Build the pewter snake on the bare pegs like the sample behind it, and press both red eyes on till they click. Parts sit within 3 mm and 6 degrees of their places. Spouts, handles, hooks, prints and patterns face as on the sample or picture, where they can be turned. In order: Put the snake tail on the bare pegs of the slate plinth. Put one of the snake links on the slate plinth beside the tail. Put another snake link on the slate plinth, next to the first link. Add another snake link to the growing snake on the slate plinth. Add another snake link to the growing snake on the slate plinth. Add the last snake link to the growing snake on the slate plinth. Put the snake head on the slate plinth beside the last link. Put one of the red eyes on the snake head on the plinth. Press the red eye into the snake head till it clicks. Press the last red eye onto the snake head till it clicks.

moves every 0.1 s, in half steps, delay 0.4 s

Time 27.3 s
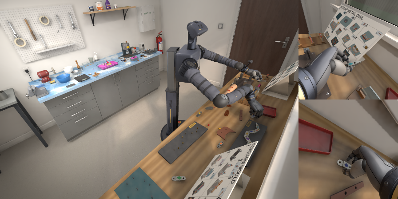C534 R686701462500600500547500412016t515525624i516569625m506544574r490540566l479539560e604646444 L741673549532561427408499460003t515465624i516439625m507455563r490457556l478458551e674648649

Ri500497500
Rt500499500i500496500
Rt500503499i500496499
Rt501509497i501492497m500500497r500500497l500500498
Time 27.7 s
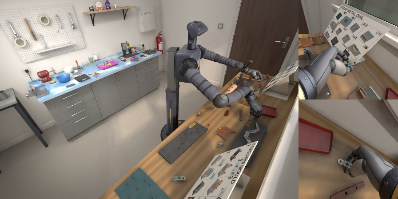C534 R686702462500600500547500412009t515531624i516565625m506543574r490540566l479539560e604646444 L741673549532561427408499460003t515465624i516439625m507455563r490457556l478458551e674648649

R500498500t501515495i501489496l501500497 L499498502
R498486499t501514496m500500497r500500497e500488494 L495494511501504498500
R497470497502500496500m500500497r500500497l501501497e496482488 L489490526501510498500t503486496
R488452488504500491500i502489497m500500497 L483486545500518500500
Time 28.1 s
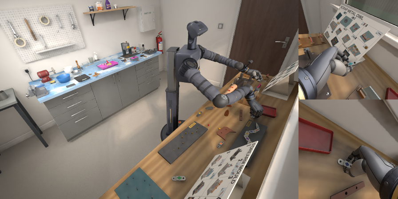C534 R686702462500600500547500412008t515531624i516563625m506544573r490540565l479539559e604646444 L741673549532561427408499460003t515465624i516439625m507455563r490457556l478458551e674648649

R479440478509502484500m500500497r500500497l500500498 L479480561498526499500
R471438471513502475500m500500497r500500497l500500498 L474474574496536500500
R468446467514502471500 L470472577494542500500
R477464473512502477500i502488496m500500497r499501497l500501498 L480478559494534498500
